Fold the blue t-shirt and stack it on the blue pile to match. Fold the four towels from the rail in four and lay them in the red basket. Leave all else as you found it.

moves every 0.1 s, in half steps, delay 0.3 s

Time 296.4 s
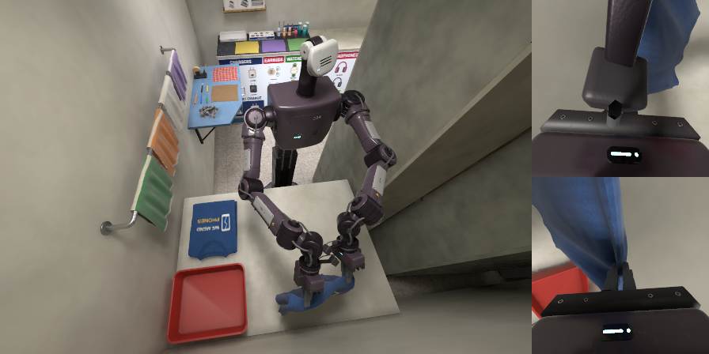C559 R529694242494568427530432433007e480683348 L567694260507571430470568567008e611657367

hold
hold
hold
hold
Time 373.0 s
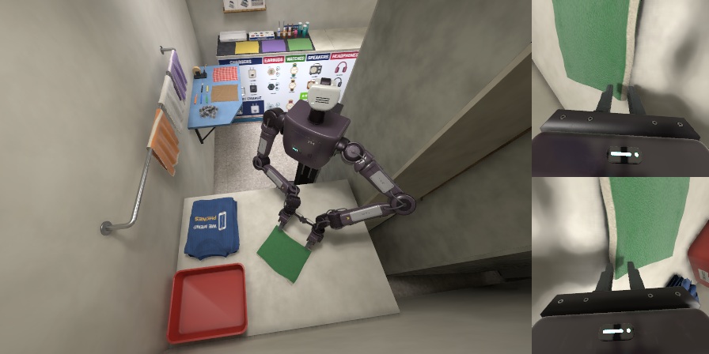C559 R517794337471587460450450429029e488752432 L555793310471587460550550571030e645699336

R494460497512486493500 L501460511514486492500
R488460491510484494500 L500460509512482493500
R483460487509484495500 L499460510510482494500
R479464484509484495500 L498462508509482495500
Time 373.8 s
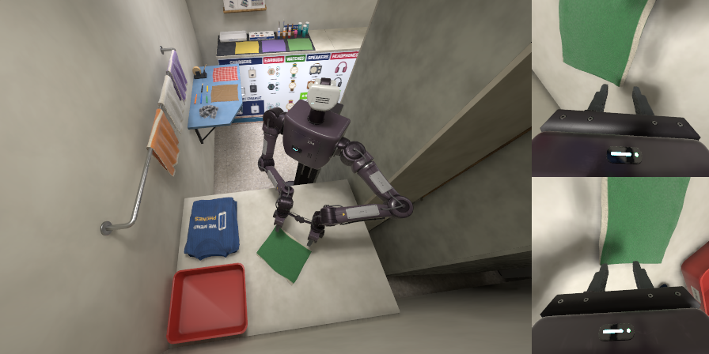C559 R513778332488595472462470413044e496753429 L556777313487595472538531587044e637695330

R498496501
hold
L499498503
hold
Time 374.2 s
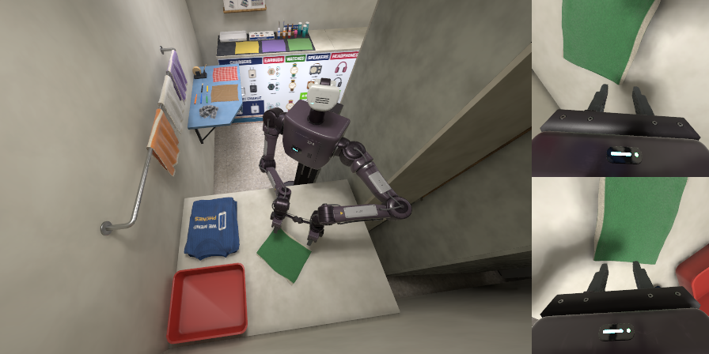C559 R510775330491596474466473410044e498752426 L555774313490596474534528590044e634694328

hold
L498498504
hold
hold
hold
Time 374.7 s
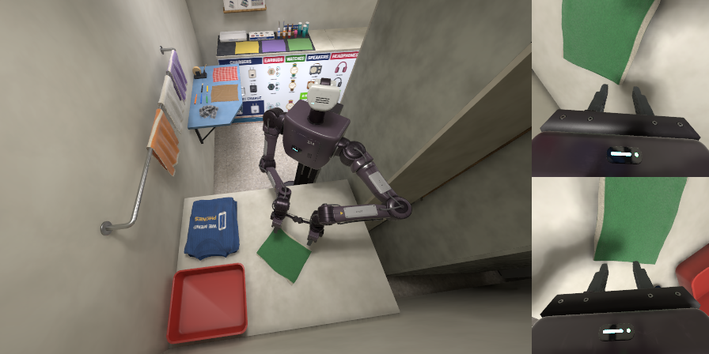C559 R510774330490596474466472410044e498752426 L555774313490596474534528590044e633694328

B503497502
B511489508
L497498502 B522479517
B531471525
B537465529
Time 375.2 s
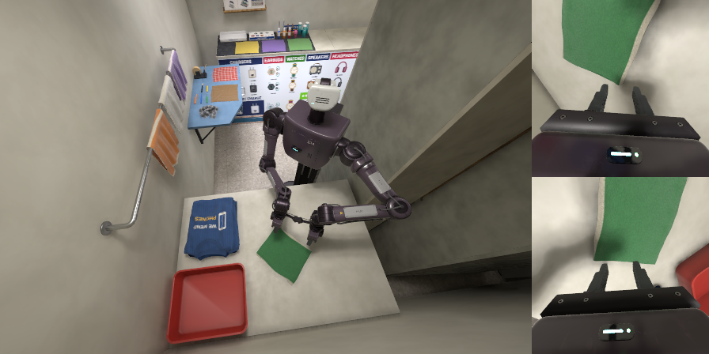C559 R510774330490596474466472410044e497752426 L555774313490596474534528590044e633694328

B539463530
B537465528
B531471524
B522480517
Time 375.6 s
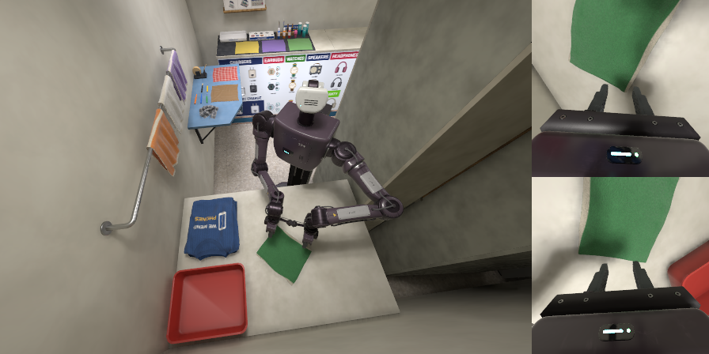C559 R500775323492596474473472408044e482752418 L546774309492596474528528592044e623694329

B510490509
B502496505
B501496511
B503492522
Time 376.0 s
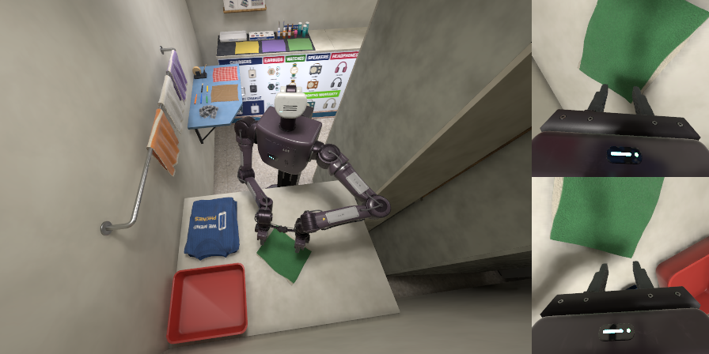C559 R490775314495596473479473406044e465752407 L537774304494596473521528594044e613694330

B505486532
B508481541
B510478549
B511475557
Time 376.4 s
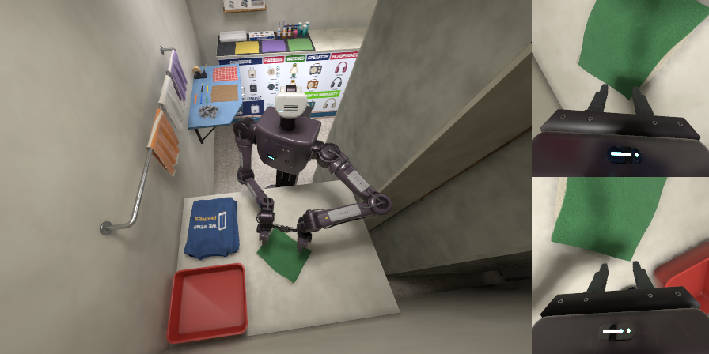C559 R493774314495596473482472406044e463752405 L540774305494596473518528594044e615694333

B511473564
B513471570
L499498503 B514469574
B514467577
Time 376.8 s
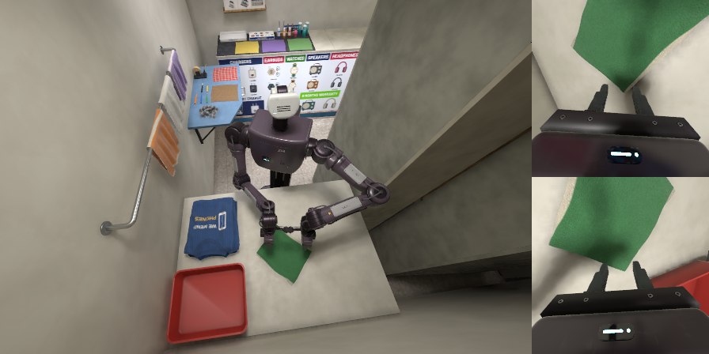C559 R500775309500596473497473404044e458752396 L548774308499596472503528596044e617694347

B515467578
B515467577
B514468576
B514469574
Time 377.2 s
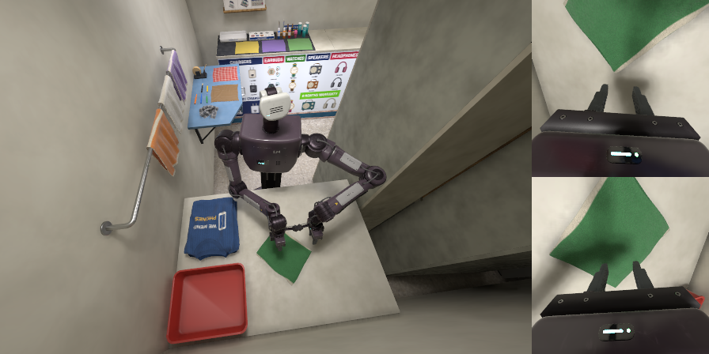C559 R514775306506596473519472406044e453752381 L561774316505596473481528594044e619694370

B513471570
B512473564
B511475558
B509478550
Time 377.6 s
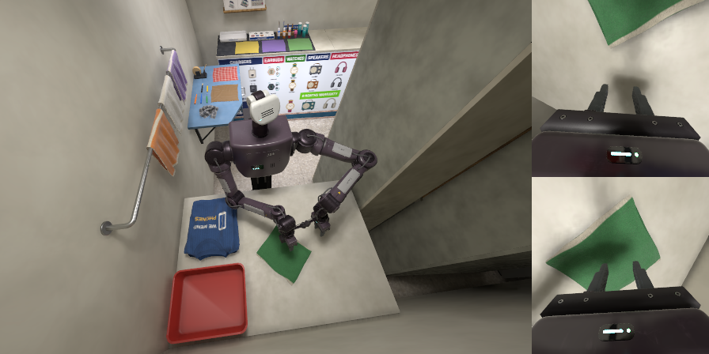C559 R528775307512596475541472413044e451752365 L571774327511596475459528587044e616694393

B507482541
B505486532
B504491523
B502495513
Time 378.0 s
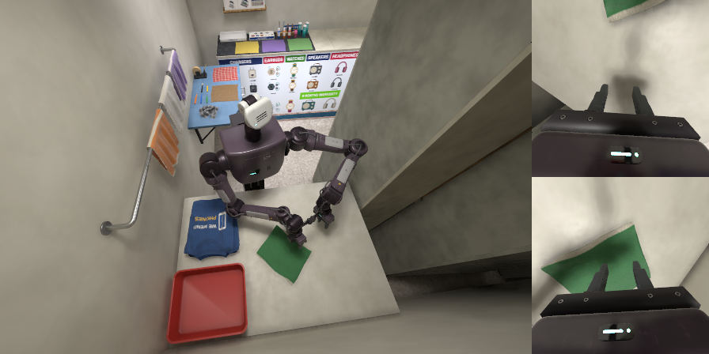C559 R539775309516596478556473422044e452751352 L577774336516596477444528578044e609694410

hold
hold
hold
hold
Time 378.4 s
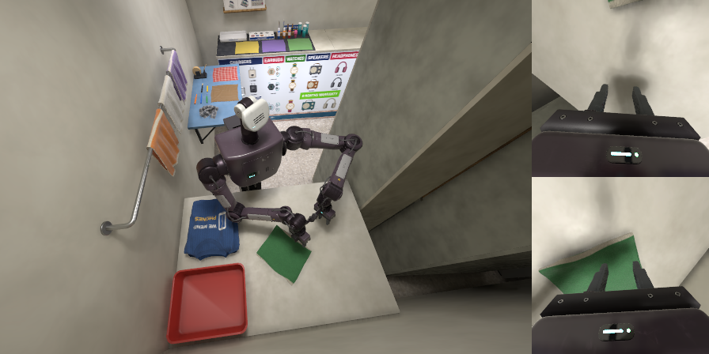C559 R543774311518596479562472426044e453751347 L579774341517596479439528574044e606694417

R481498488501498502510 L478498489501498502510e499496473
R466500476502496503500 L459500480502496503500e497490449
R455502468503494505500 L445500471503494505500e492486433
R450502464504494507500 L439502470504494507500e486482427
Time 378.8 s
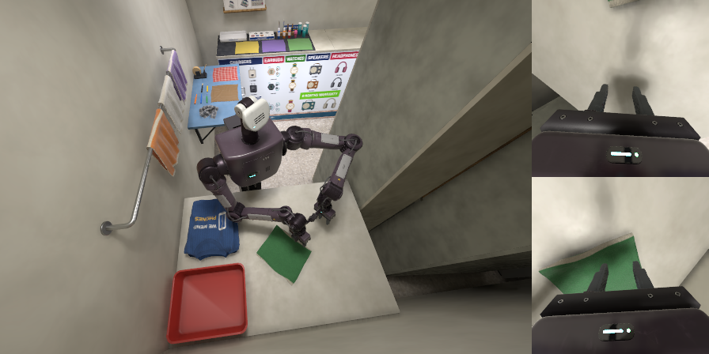C559 R543774311518596479562472426044e453752347 L579774341517596479439528574044e605694416

R447504463504494507500 L438504471506494506500e484476422
R447506463504494507500 L437504469504492507500e476474421
R447508463505492509500 L437506469505492509500e471472424
R450510464505492509500 L438510471505492509500e469472428
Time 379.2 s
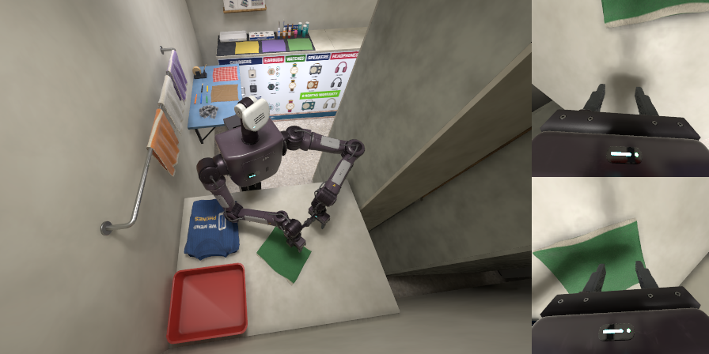C559 R534775304515597482566477428054e450753347 L569775335514597481435523572054e604691403

R451514466505492509500 L439512473505492509500e467484434
R452516468505492509500 L440514474505492509500e469500442
R456518472505492509500 L444518479505492509500e469512453
R463520475505492509500 L449520483505492509500
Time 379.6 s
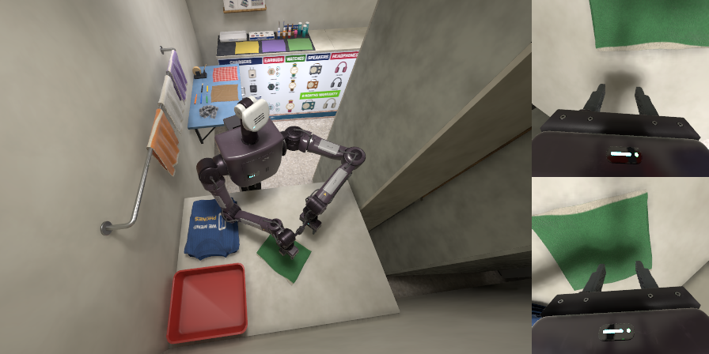C559 R523777295510599486571484431054e446754347 L555777328510599486429517568054e598684386

R468524479505492509500 L455522486505494509500
R472528483504494507500 L462528489504494507500
R477536488504494507500 L467536491504494507500
R481542490503494505500 L471544493504494507500
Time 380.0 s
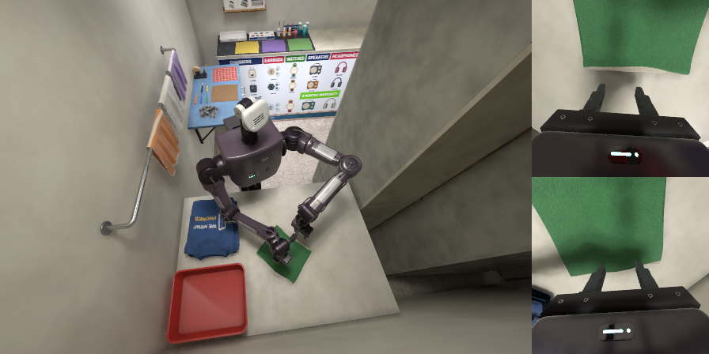C559 R514782289504600491576491436054e445754347 L543781323504599491424509564054e591686375

R484540493503496505500 L479544496503494505500
R488536495502496503500 L485536497502496503500
R494520497501498502500 L491520500
L497506502
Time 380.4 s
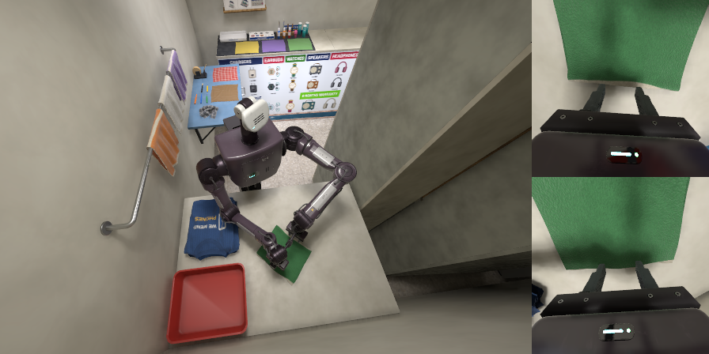C559 R509790285499600495580498439054e444754348 L536789320499600495421502561054e586692370

L499498503500500500500
L499498503
R498500501 L498500501
R495508496 L498508501
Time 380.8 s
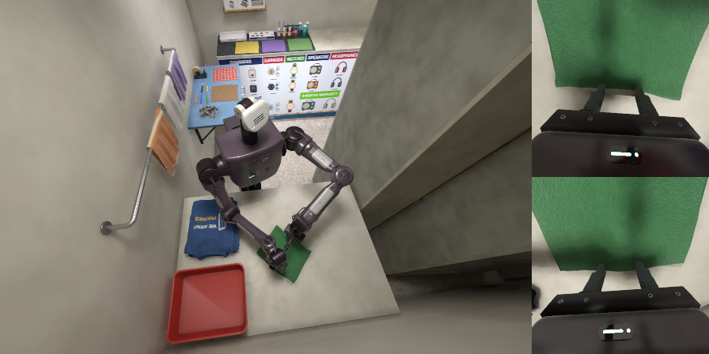C559 R507795284497600496580500441054e444755348 L534795320497600496420500560054e585695369

R492516493 L498514501
R489518493 L498518501
R491518492 L499518503
R495514496 L498514504
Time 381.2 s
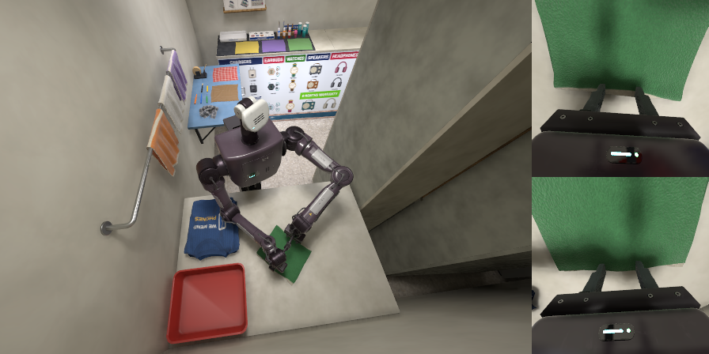C559 R507796283497600496580500441054e444755348 L534796320497600496420500559054e585696369

R498508501 L497508502e495500496
R498504501 L498506501e495500496
R498506501 L500506500e496504498
R498508501 L499508503e496504498
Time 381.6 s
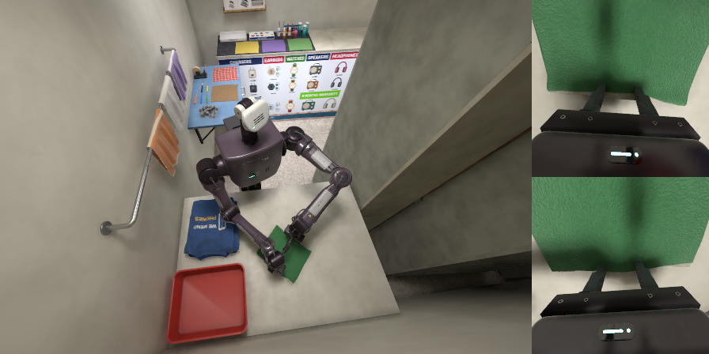C559 R505800282497600496580500441054e444755349 L533800320497600496420500560054e584698369

R498508501 L499508503
hold
hold
R498508501500500500492 L499506503500500500492
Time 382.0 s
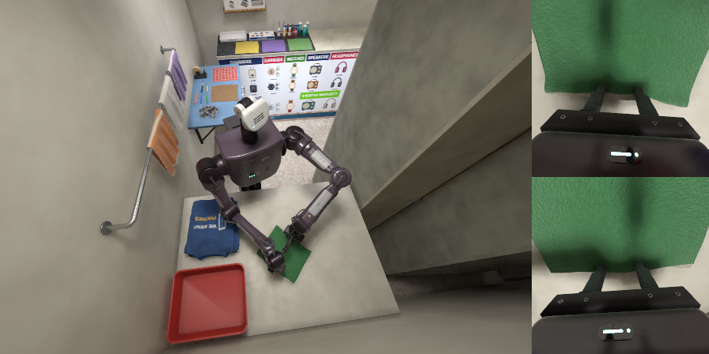C559 R505801282497600496580500441054e445754349 L533801320497600496420500560054e583698368

hold
R498506501500500500492
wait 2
L501506502
R497506502500500500492 L501506502500500500493
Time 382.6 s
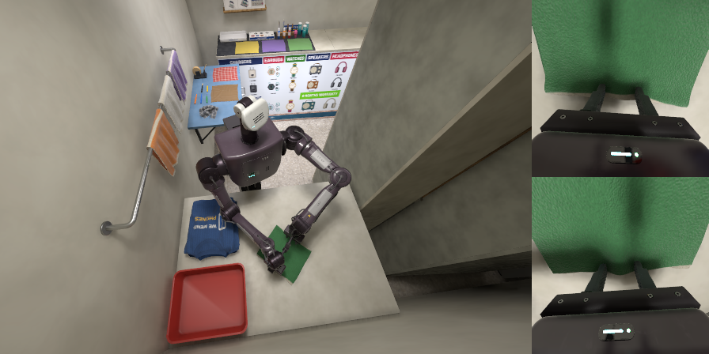C559 R505801282497600496581500441047e445754349 L533801320497600495420500560048e583698368

hold
hold
hold
R498506501501500502493 L501506502502498499492
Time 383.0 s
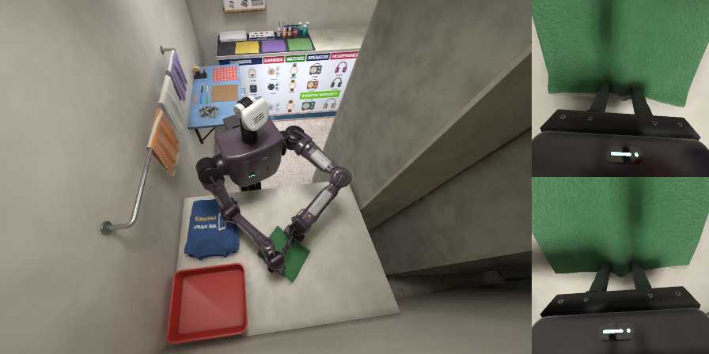C559 R505801282497600496581499441039e445754349 L533801320497600495420500560040e583698368

hold
R498506501500500500492 L499506503500500500492
hold
R498506504
hold
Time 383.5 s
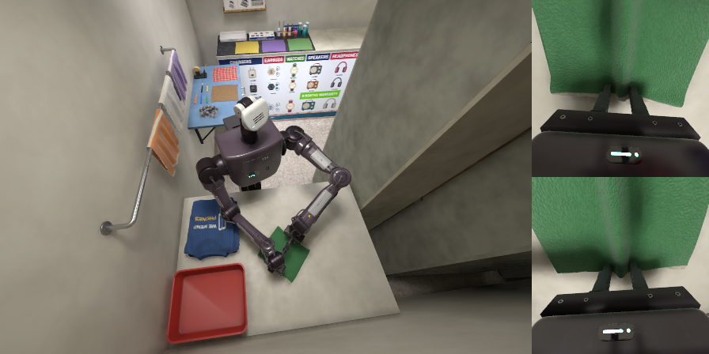C559 R505801282497600496581500441033e445754349 L533801320497600496419500559033e583698368

hold
R497506502500500500493 L499506503502500499492
hold
R497508502501500502490 L501506502500500500490
R497508502501500502490 L501506502500500500490
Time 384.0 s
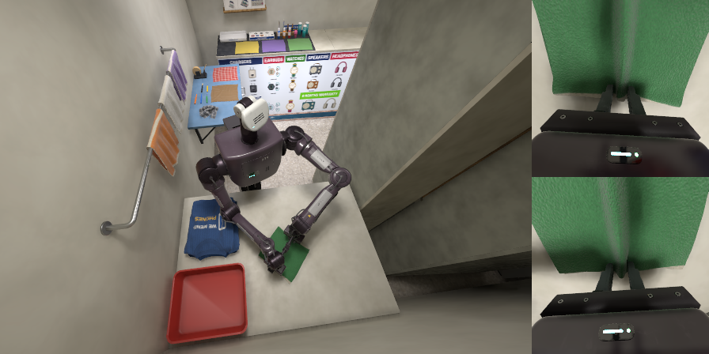C559 R505801282497600496581500441025e445754349 L533801320497600495420500560026e583698368

R498508504500500500494 L500508504500500500494
R498508504500500500494 L500508504500500500494
L500508504502500499494
L500508504502498499494
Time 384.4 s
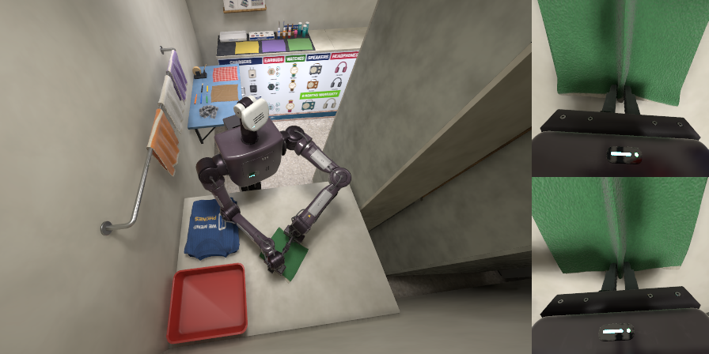C559 R506801282497600496581500441012e445754349 L533800320497600495420500560013e583698368

L500510504500498500495
L500510504500500500495
L500510504503500501495
hold
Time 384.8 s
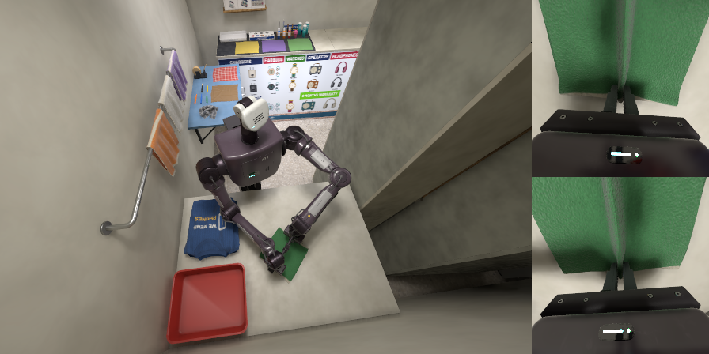C559 R506801282498600495581499441009e445754349 L533800320497600495420501559010e583698368

hold
R495494503 L500494504
R495478503 L500478504
R497466502 L500466504
